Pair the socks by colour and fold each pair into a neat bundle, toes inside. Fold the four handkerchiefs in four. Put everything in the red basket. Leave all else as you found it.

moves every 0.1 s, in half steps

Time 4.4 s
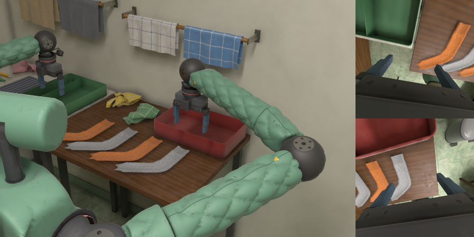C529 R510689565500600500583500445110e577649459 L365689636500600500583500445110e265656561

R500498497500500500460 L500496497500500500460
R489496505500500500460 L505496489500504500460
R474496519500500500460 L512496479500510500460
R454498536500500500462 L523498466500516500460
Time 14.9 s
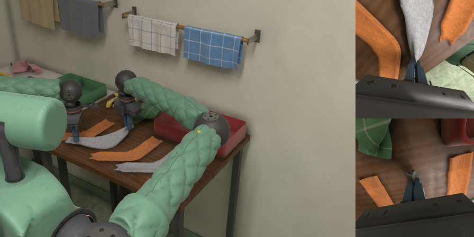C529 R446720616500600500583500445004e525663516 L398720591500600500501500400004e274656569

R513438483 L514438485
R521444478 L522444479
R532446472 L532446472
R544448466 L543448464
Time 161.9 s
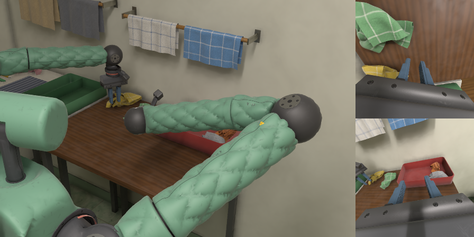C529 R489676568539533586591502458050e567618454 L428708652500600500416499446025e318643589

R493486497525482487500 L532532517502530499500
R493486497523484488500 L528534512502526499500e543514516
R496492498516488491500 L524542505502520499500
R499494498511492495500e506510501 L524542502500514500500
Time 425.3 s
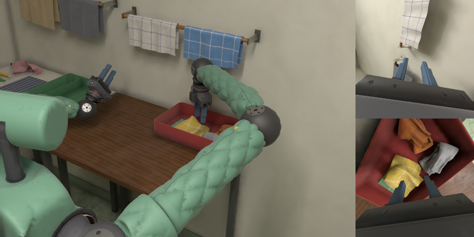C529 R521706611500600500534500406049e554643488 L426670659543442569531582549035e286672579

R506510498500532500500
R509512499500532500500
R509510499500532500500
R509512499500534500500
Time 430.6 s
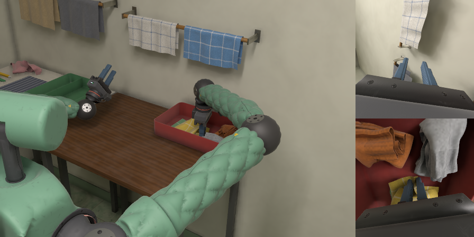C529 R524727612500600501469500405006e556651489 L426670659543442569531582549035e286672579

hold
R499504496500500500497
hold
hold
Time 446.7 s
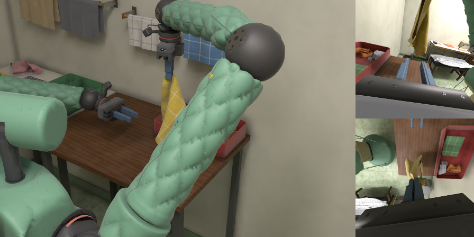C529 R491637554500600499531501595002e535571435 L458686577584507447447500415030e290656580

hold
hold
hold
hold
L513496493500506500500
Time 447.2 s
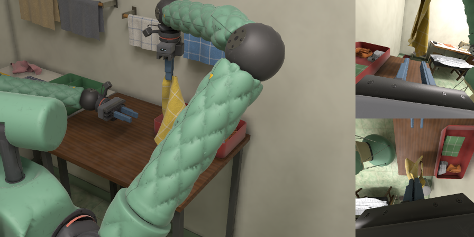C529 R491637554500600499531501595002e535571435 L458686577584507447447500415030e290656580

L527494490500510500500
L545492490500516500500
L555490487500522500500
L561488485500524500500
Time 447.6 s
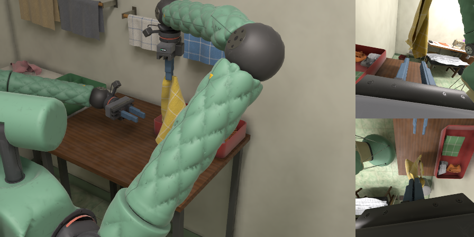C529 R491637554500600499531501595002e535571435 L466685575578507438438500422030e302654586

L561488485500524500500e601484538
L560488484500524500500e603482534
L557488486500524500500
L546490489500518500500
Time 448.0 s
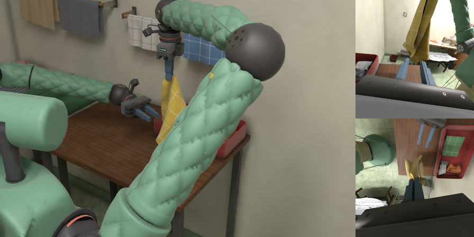C529 R491637554500600499531501595002e535571435 L478684573566507425425500434030e320650592

L536492491500514500500
L517494493
L506496495
L499496496502500499500
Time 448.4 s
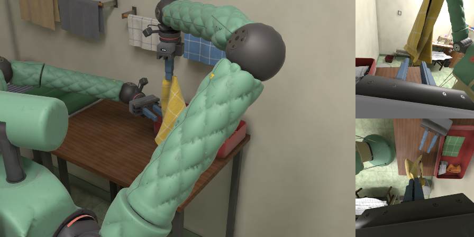C529 R491637554500600499531501595002e535571435 L483683572561507421421500439030e328649594

hold
L500498497
hold
hold
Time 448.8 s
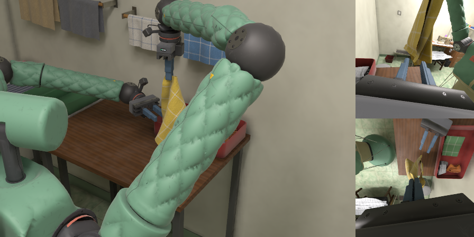C529 R491637554500600499531501595002e535571435 L483683572561507421421501439030e328649594

hold
L500496497
hold
hold
hold
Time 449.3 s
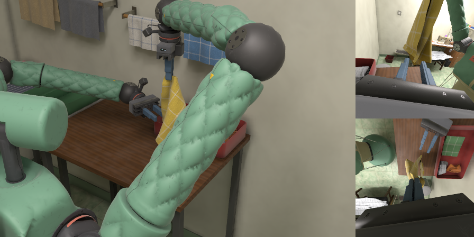C529 R491637554500600499531501595002e535571435 L483683572561507421421501439030e328649594

hold
hold
hold
L501498492
L502500486
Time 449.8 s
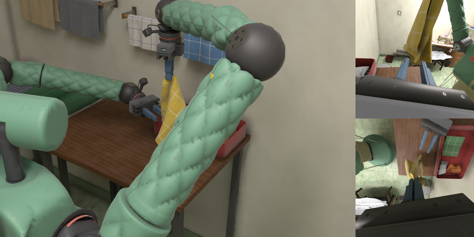C529 R491637554500600499531501595002e535571435 L483683572561507421421501439030e328649594

L504500478
L506500474
L510500473
L513502473
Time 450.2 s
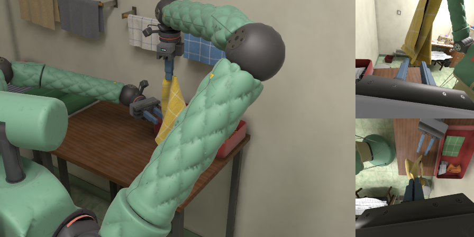C529 R491637554500600499531501595002e535571435 L484684567561507421421501439030e328649594

L516500474
L515500477
L514500482
L512500486
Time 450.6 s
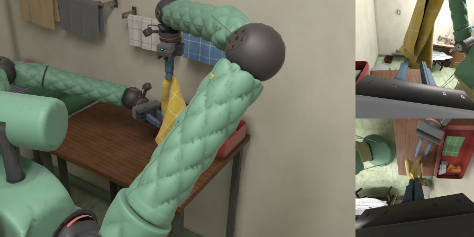C529 R491637554500600499531501595002e535571435 L487685563561507421421501439030e331650595

hold
hold
L500496497
hold
L500496497500500500493
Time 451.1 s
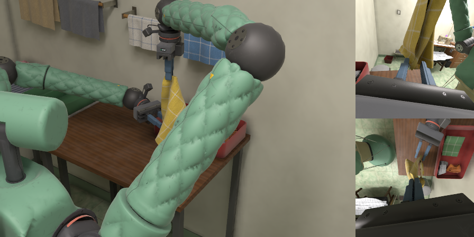C529 R491637554500600499531501595002e535571435 L488685563561507421421501439030e332650595

L500498497
Le511498502
L500498497500500500493
hold
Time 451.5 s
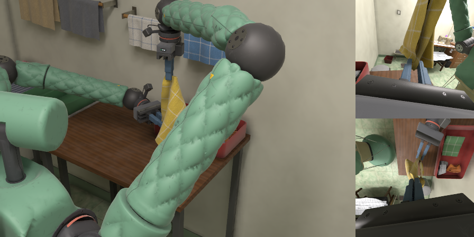C529 R491637554500600499531501595002e535571435 L488685563561507421421501439016e332649595

L500496497500500500494
hold
L500496497501500502497
hold
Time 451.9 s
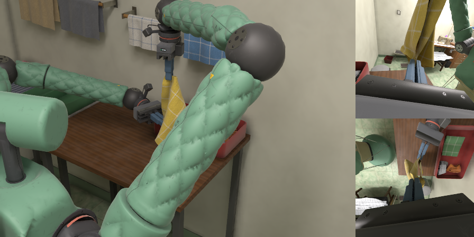C529 R491637554500600499531501595002e535571435 L488685563561507421421501439004e332649595

L502498496500500500497
L500498497
hold
hold
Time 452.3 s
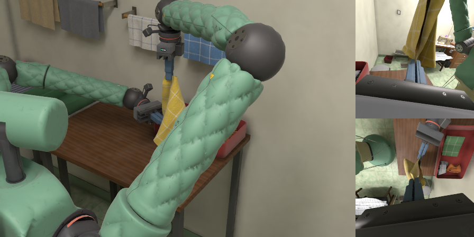C529 R491637554500600499531501595002e535571435 L488685563561507421421500439002e332649595

hold
L499498496500500500504
hold
hold
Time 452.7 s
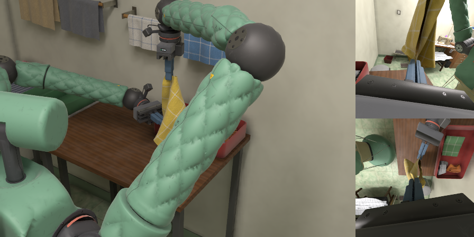C529 R491637554500600499531501595002e535571435 L487685562561507421421500439002e332649595

hold
hold
hold
L502496496
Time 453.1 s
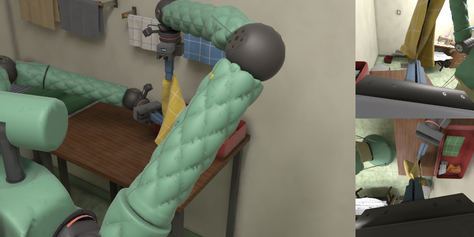C529 R491637554500600499531501595002e535571435 L487685562561507421421500439002e332649595

hold
hold
hold
hold
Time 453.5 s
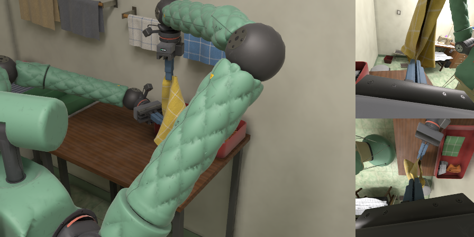C529 R491637554500600499531501595002e535571435 L488685562561507421421500439002e332649595

hold
hold
hold
hold
hold
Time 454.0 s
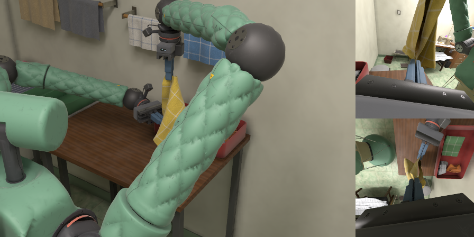C529 R491637554500600499531501595002e535571435 L488685562561507421421500439002e332649595

hold
hold
hold
hold
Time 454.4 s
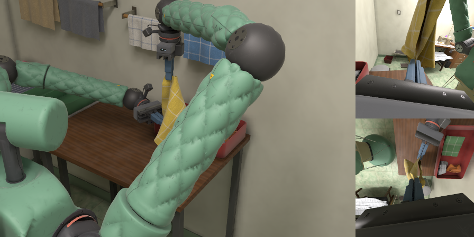C529 R491637554500600499531501595002e535571435 L488685562561507421421500439002e332649595

hold
hold
hold
R504502495501502502500 L490494503505498504500
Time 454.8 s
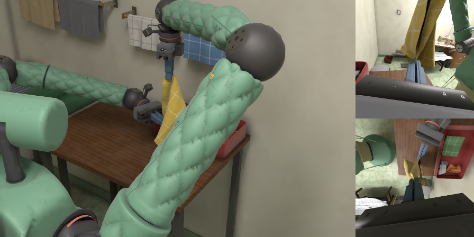C529 R491637554500600499531501595002e535571435 L488685562561507421421500439002e332649595

R507506493502502503500 L479488508511494509500
R512510489503502508500 L466480515517490513500
R512512486504504509500 L460476517520488518500
R515514487503504508500 L461472518521488519500
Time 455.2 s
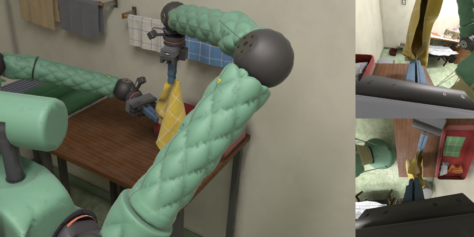C529 R493640552495600502533500594002e539573433 L480681566565522428426500433002e324640590

R515514487503504508500 L463468517522488521500
R518516487503504508500 L466466515522490521500e472436468
R519516486504504509500 L468464511524490522500e479446471
R521514485504504509500 L470462507522492524500e483452473
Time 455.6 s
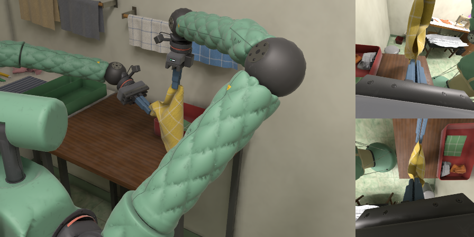C529 R496643551490599504536500593002e544576429 L474675569566540436430500428002e316627583

R523514484504504509500 L470458507522492524500e486454473
R520514483503504508500 L475456506520492525500e492456476
R518516484503504508500 L475452506522490524500e497456475
R513518488503504508500 L480454502522492524500e504458478
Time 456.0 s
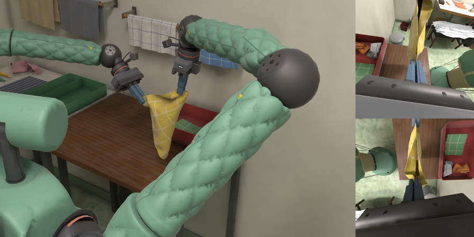C529 R500647548484598507539500592002e550580425 L468666571560562450436500423002e311616576

R509520491503502508500 L484452502522492524500e510458480
R501522494504502509500 L489454498522492526500e521458485
R498522497504502509500 L494454495519492526500e528456484
R498526497505500511500 L495456494520492528500e536446479
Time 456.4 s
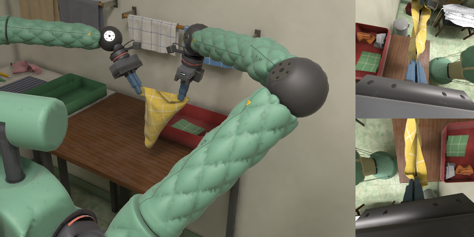C529 R501652547478597510540500592002e554584423 L465657571550578463440500420002e313607571

R495528496505500511500 L497458492519494526500e540450481
R494530495504500509500 L500454490519494526500e545456484
R490532497504500509500 L502454489519494526500e550450481
R488536497504500509500 L503454488519494526500
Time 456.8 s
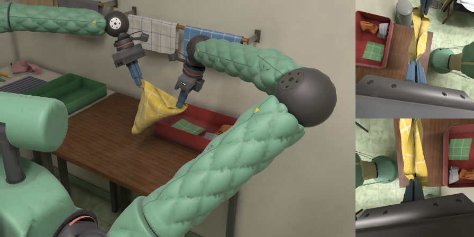C529 R499659547471595513539500592002e559589422 L465648570535590476444500417002e319596566

R488536497504500509500 L508456487519494526500
R488530497504500509500 L509462486516494523500e558452475
R490520497503500508500 L508472487512496516500e546476492
R494510499 L503484493
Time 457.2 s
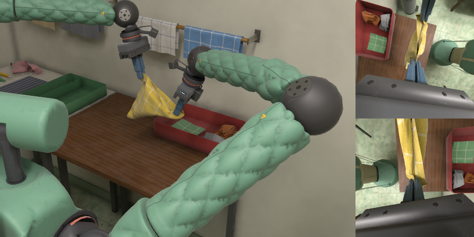C529 R497665547465593515539500592002e562593423 L467641567523596487447501415002e328586560

hold
L497498500500500500500
hold
hold
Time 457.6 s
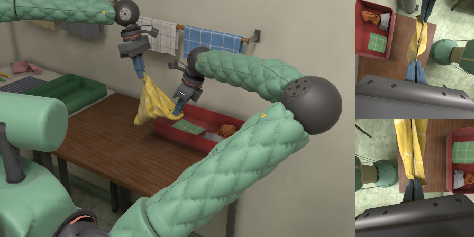C529 R496666547465593515539500592002e563593423 L467641568522597487447501415002e329585559

hold
hold
hold
hold
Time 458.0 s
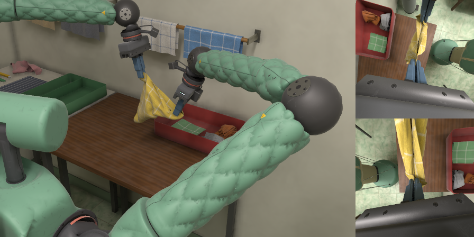C529 R497666547465593515539500592002e563593423 L467641568522597487447501415002e329585559

hold
hold
hold
hold
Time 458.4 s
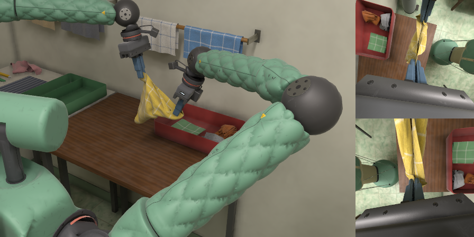C529 R497666547465593515539500592002e562593423 L467641568522597487447501415002e329585559

hold
R499498498500500500528
hold
hold
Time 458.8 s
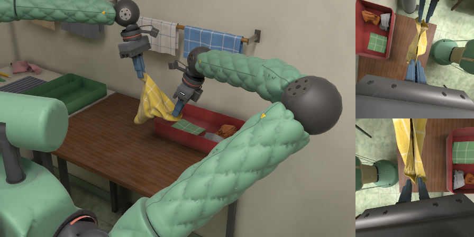C529 R497666547465593515539500592027e563593423 L467641568522597487447501415002e329585560

hold
hold
hold
hold
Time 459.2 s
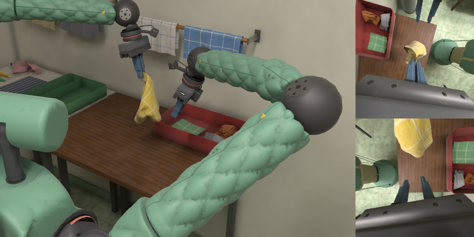C529 R497666547465593515539500592030e562593423 L467641568522597487447501415002e329585559

hold
hold
hold
hold
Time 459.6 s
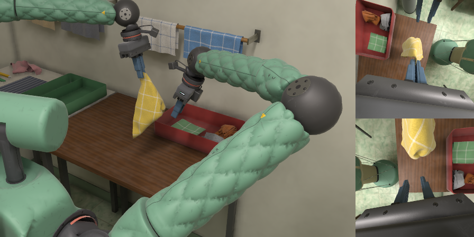C529 R497666547465593515539500592030e562593423 L467641568522597487447501415002e329585559

hold
R505496494500494497500 L499496498501500502500
R513494488499486496500 L499494498
R523494484498478494500 L499492498502500503500
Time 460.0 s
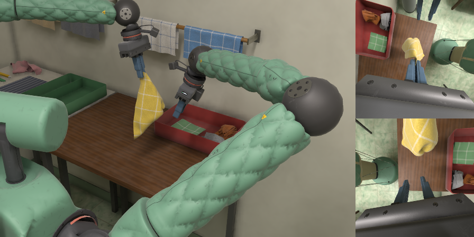C529 R498665546466593512534500594030e563594423 L467641568522597487447501415002e329585559

R528494480499472491500 L497490500504500505500
R528494477499466491500 L497490500505500506500
R526494478499466491500 L496490498505500506500
R523496484499468491500 L498490497504500505500
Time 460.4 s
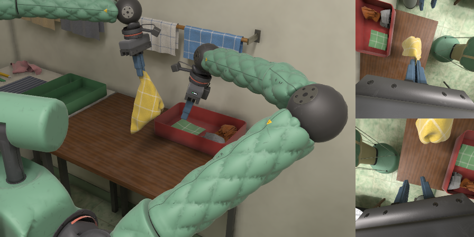C529 R504665542470595504511499599030e566597422 L466640568517598490446501416002e331583558

R515496487499468491500 L497490500504500505500
R509496491502468489500
R505498494505468486500 L497494500502500503500
R504500495507470485500 L498494497502500503500
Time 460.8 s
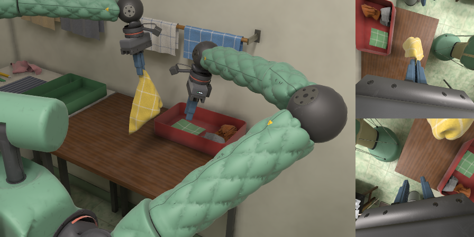C529 R507665541478598500488498599030e566598424 L466639568515599491446501416002e332581557

R502502496508470487500e495498516 L498494497
R502502496508470487500 L498496497501500502500
R501502494509470486500 L496496498501500502500
R501504494509472486500 L498494497501498502500
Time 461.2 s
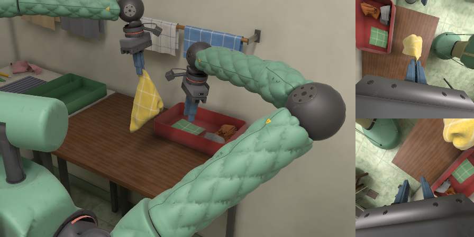C529 R507666540488599502466494594030e565597424 L466638568513599492446501416002e333580556

R501506494508472487500 L498494497502498503500
R501506494508470487500
R501506494509470486500 L498496497
R499506496509470486500 L498496497501500502500e514508512
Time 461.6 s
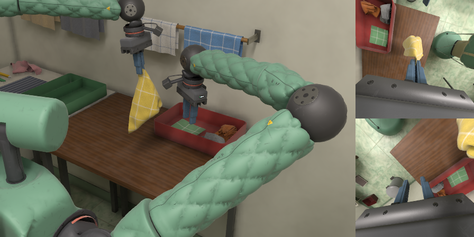C529 R508667539496600506447493584030e566598424 L466638568512599493447501415002e333580555

R499506496508470487500 Le516514518
R498508494508470487500 L496496498502500503500e514518522
R499508496508472487500 L496496498e514518522
R499506496509470486500 L498496497501500502500e515512517
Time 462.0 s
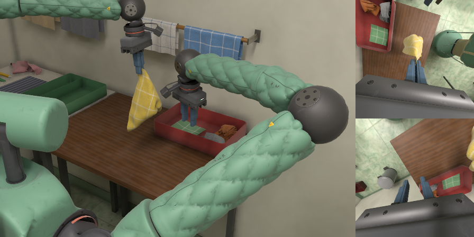C529 R508669539504599512429494571030e566598423 L466637568510599495447501415002e334582558

R499506496509470486500 L498496497501500502500
R499506496509470486500 L498496497
R498508497509470486500 L498496497502500503500
R499506498511472487500e506508498 L498496497
